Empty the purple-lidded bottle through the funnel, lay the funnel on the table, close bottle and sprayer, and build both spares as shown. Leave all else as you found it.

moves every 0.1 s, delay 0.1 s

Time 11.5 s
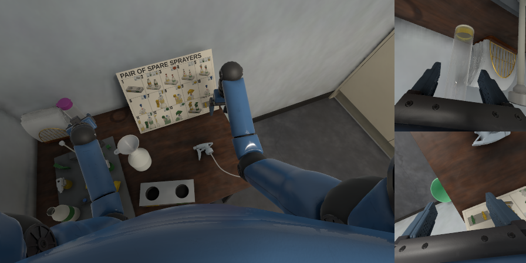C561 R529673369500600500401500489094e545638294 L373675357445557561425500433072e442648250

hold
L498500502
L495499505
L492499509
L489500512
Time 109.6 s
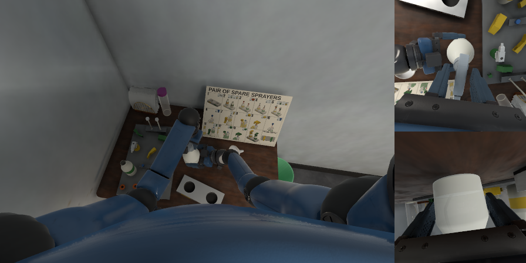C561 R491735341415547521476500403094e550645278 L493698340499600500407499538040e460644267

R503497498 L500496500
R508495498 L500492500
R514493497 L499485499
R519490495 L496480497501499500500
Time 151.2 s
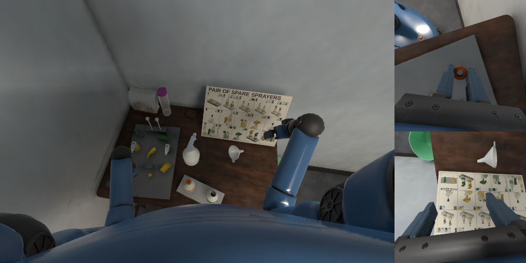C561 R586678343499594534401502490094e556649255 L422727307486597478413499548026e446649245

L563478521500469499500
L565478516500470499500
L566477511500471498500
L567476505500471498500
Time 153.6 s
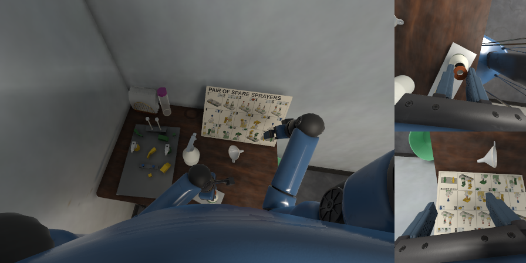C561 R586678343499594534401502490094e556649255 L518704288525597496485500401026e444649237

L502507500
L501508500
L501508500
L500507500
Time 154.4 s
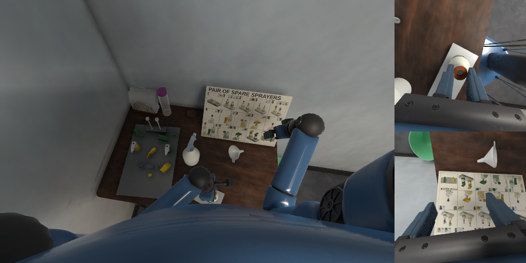C561 R586678343499594534401502490094e556649255 L519709288526596496486500401026e444649237

L500500500
hold
hold
hold
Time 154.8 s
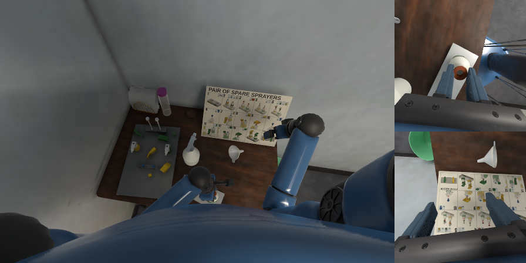C561 R586678343499594534401502490094e556649255 L519709288526596496486500401026e444649237

L500500500
hold
L500501500
hold
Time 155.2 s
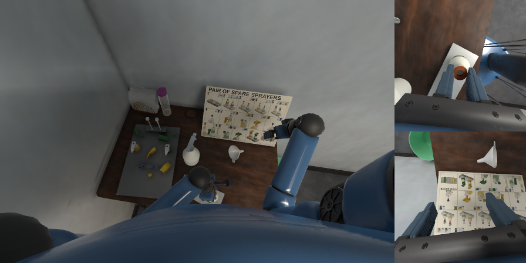C561 R586678343499594534401502490094e556649255 L519710288526596496486500401026e444649237

R499500499 L500500500500500500515
R494503496498503504500 L500500500500500500511
R487507493495506508500
R475514486491510514500
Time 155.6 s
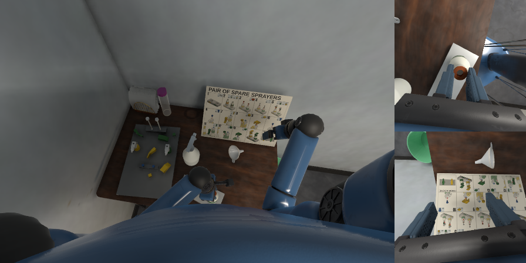C561 R584679342496595532400498493094e555649254 L519710288526596496486500401026e444649237

R463519480487514520500
R452524475483518525500
R445526471479521527500
R441526469475521526500
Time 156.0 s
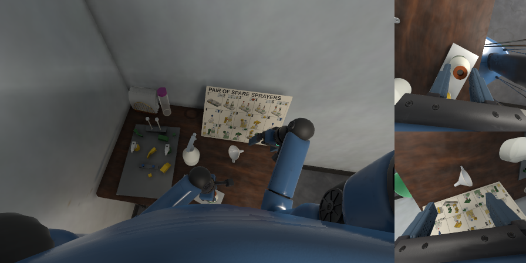C561 R564690331467594512410465525094e554649251 L519710288526596496486500401037e444649237

R440524469472520524500
R441521470470520522500 L499496500
R442517470468519521500 L497491501
R444514471465518519500 L494483503500501500500
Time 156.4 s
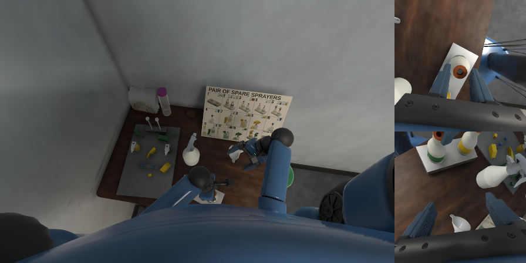C561 R541698319441580490433459563094e553649249 L519709288526596496486500401037e444649237

R446511472464516517500 L490476508501502501503
R452508476467513514500 L483470518503504503500
R461506481471509511500 L477467529505506504496
R473504487478506507500 L472470540507508506500
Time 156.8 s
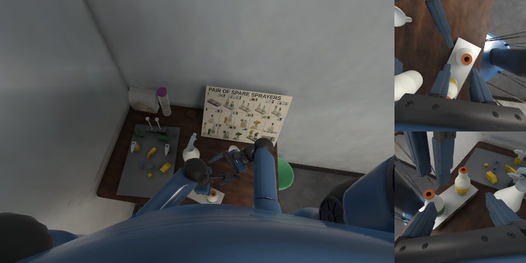C561 R519703308422554470457487589094e554649249 L513697294524597498482502402037e444649237

R483502492486504504500 L468475550508509508493
R492501497494502503500 L465481557508510508500
L464486560508510508500
L463491560508511509500
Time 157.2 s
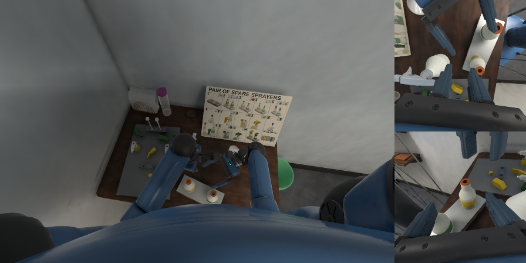C561 R513704304417543465461501592094e554649251 L498687315514599506468511406032e449649244

R500499500 L462495560508512510500
L461497561508512510500
L460499560508513510500
L459502559508515510500
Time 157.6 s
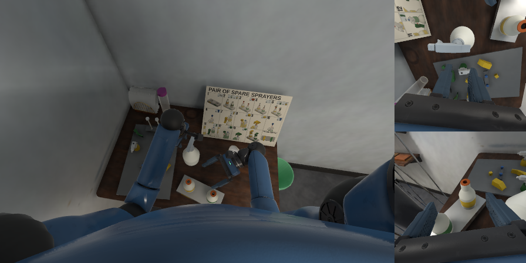C561 R513704305417543465462501592094e554649251 L481685341503599516450515415032e454647257

L457505557508518511500
L456511553508521512500
L456517548508523514500
L460521540508524514500
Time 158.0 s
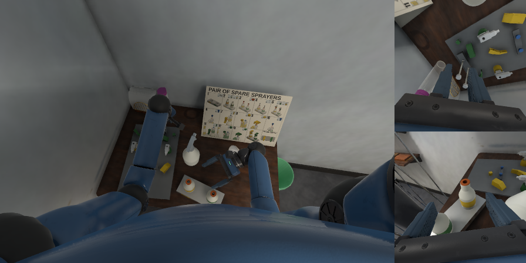C561 R513704304417544465462501592094e554649251 L462689365493596527426513434032e453644270

L467523531507523514500
L478520520505517511500
L488515511504511508500
L496508504503506505500
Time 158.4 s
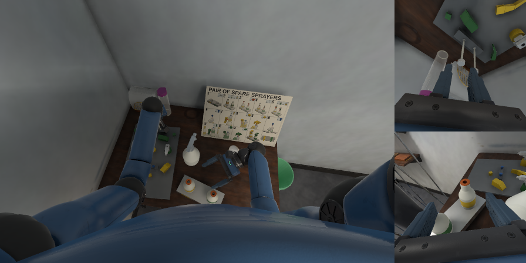C561 R513704304417544465462501592094e554649251 L450698376485592537409502459032e451642275

hold
L500500500
hold
hold
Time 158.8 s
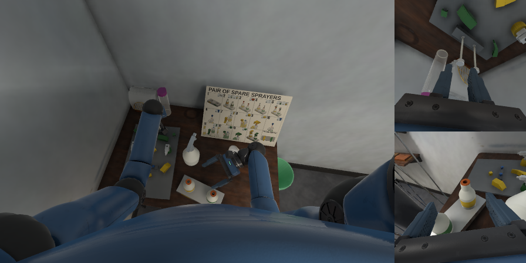C561 R513704305417543465461501592094e554649251 L449700377484590539407500462032e451642274

hold
L500502501
L500505502
L498509504
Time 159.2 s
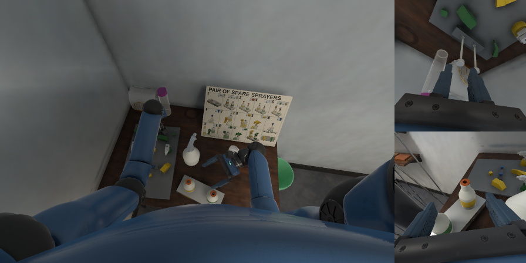C561 R513704305417544465461501592094e554649251 L449700377484590540407500462032e451642275

R500500500 L497513506499501499500
L497516507
L497516507
L498513505
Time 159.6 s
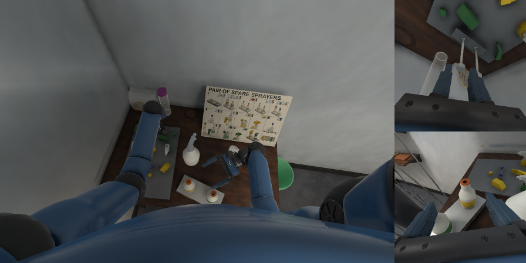C561 R513704305417544465461501592094e554649251 L448707380485591539407500463032e450640279

L498508504
L499506502
L500503501
hold
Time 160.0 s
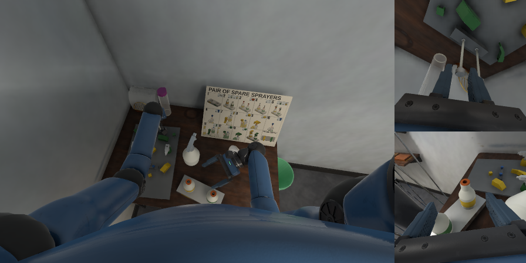C561 R513704305417544465461501592094e554649251 L447710382485591539407500463032e450639281

hold
L500500500500500500481
hold
hold
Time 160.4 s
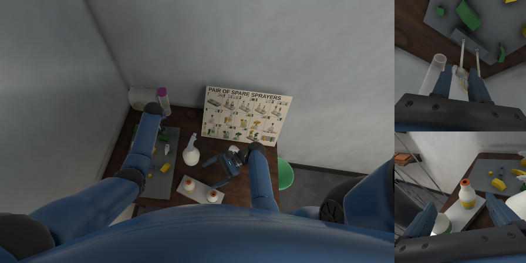C561 R513704305417544465461501592094e554649251 L447711382485591539407500463032e450639281

hold
hold
L500499500500500500492
hold
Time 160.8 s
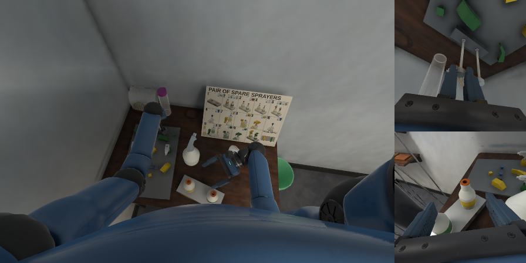C561 R513704305417543465461501592094e554649251 L447710382485591539407500463018e450639281

L500500500
L500500500500500500504
hold
hold
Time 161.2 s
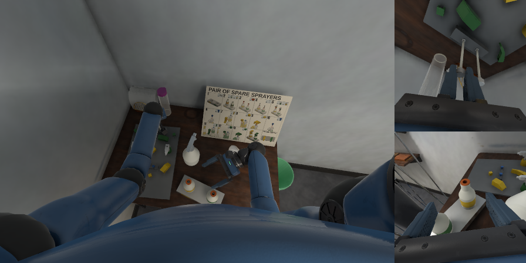C561 R513704305417544465461501592094e554649251 L447710382485591539407500463018e450639281

hold
hold
hold
hold
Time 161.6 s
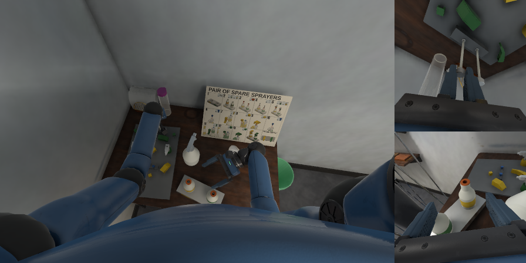C561 R513704305417543465461501592094e554649251 L447710382485591539407500463018e450639281

L499500499
hold
hold
L500499500
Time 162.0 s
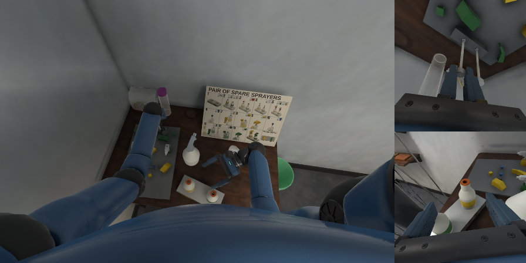C561 R513704305417543465461501592094e554649251 L447711381485591539407500463018e450639281

hold
hold
L500497500
L500494500
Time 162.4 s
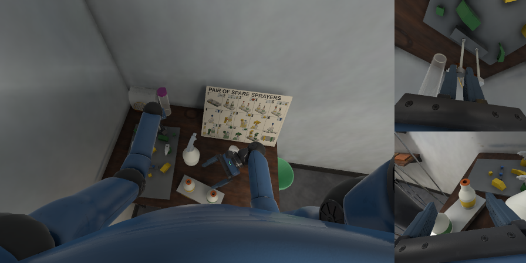C561 R513704305417543465461501592094e554649251 L447710381485591539407500463018e450639281

L500489499
L501483498500503500500
L504477495500509500500
L508473490500515500500
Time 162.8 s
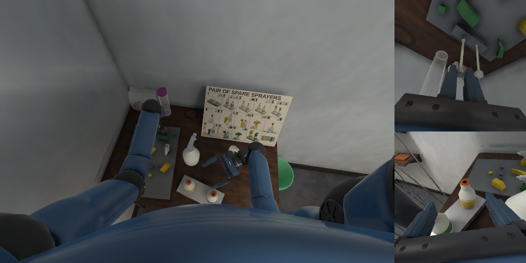C561 R513704304417543465461501592094e554649251 L447704381486591539406500467018e450640279

L514471481500522500500
L520471471500527500500
L525473461500530500500
L529476454500530500500
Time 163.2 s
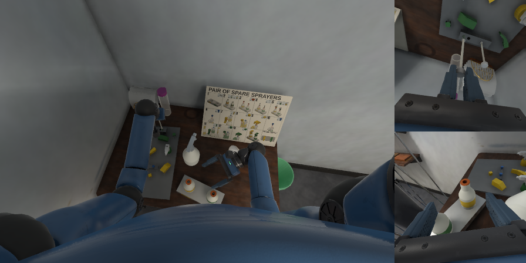C561 R513704304417543465461501592094e554649251 L455692371500591542400500501018e449644269

L530479449500528500500
L530481446499527500500
L530483444499525499500
L530484444499524499500
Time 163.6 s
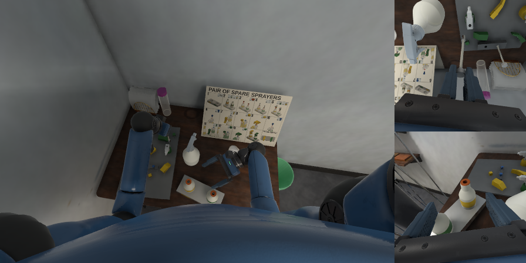C561 R513704305417543465461501592094e554649251 L468682349517591538409500542018e448648252

L529485443499523500500
L528485443499523500500
L527486442499524499500
L526487443499525499500
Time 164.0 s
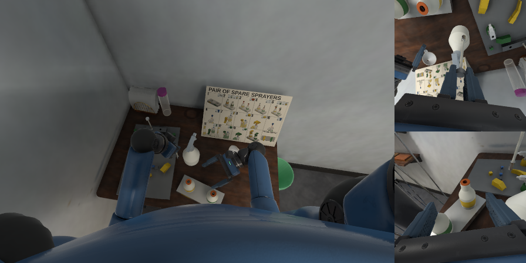C561 R513704305417543465461501592094e554649251 L480675324529591530429500570018e446649235

L523490449499524500500
L519493458499522500500
L514496470499517499500
L508499482499512499500
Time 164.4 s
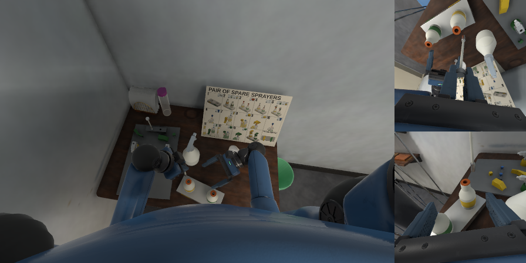C561 R513704305417543465461501592094e554649251 L490671304537591518457500590018e441648225

L504500492500506500500
hold
hold
hold
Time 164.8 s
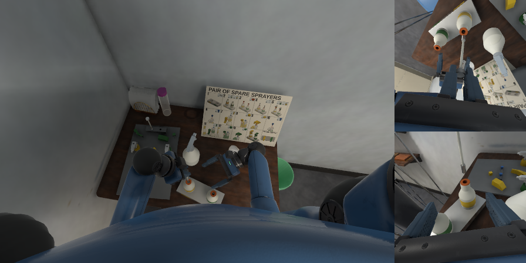C561 R513704305417543465461501592094e554649251 L491671300539591515464500593018e440647223

L500501500
L500503500500500499500
L501506499
L501508499501500499500
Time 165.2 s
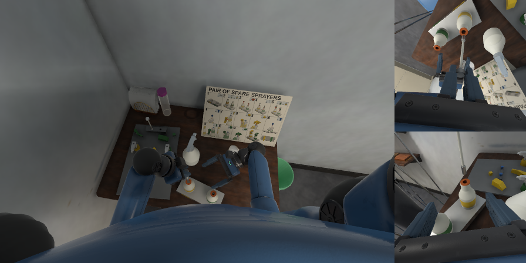C561 R513704305417543465461501592094e554649251 L491672300540591515464501593018e440647223

L502509499
L501510499501500499500
L501510500
L500509500
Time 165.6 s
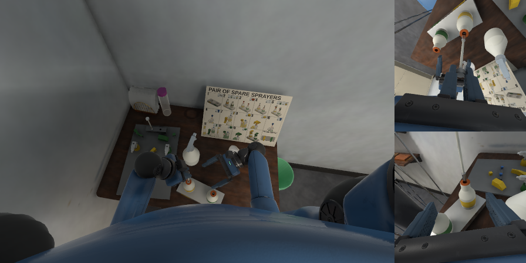C561 R513704305417544465461501592094e554649251 L492676300541590516464500593018e439646220

L500508500
L500506500
L500507500
L500508500
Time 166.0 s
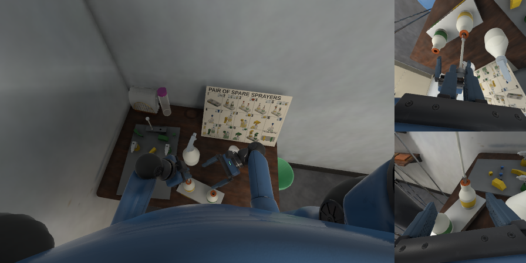C561 R513704305417544465461501592094e554649251 L492678301542589517464499593018e439646220

hold
L499508500
hold
hold
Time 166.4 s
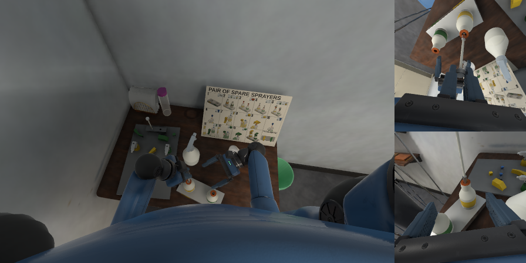C561 R513704305417544465461501592094e554649252 L492678301542589517464499593018e439646219

L499505500
L500502500
L500497500
L500491500
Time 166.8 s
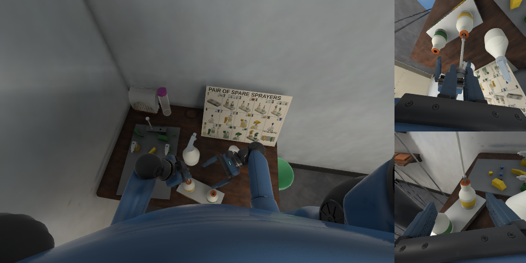C561 R513704305417544465461501592094e554649251 L492678300541590516464500593018e439646219

L500486500
L500486499
L500489500
L500494500
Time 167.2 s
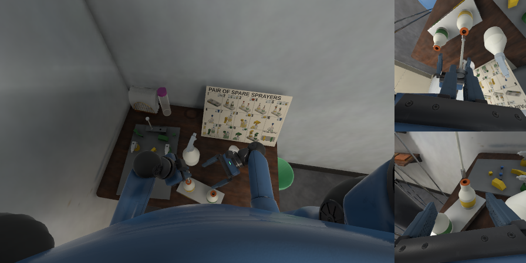C561 R513704305417543465461501592094e554649251 L492673300541590516464500593018e439647221

L500497500
hold
hold
hold
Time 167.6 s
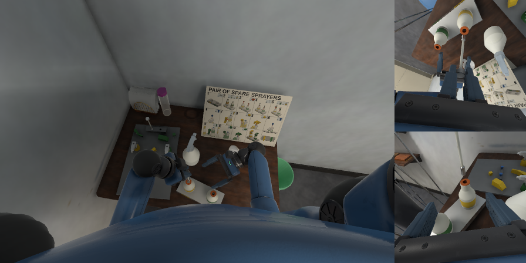C561 R513704305417543465461501592094e554649251 L492672300541590516464500593018e439647221

L500502500501500499500
L501505500
L501509500501500498500
L500512500502500498500
